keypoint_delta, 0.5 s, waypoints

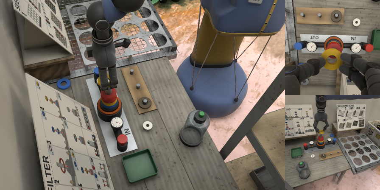R -77 750 581, 0 100 1, 31 1 -95, 32, tips 0 -27 176, 15 27 178, -15 27 178. Base. Camera 981, 6 82 56, 100 -7 0

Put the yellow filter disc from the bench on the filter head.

R506500496507500485497500513t500508497i500494498m500493498 B500500500
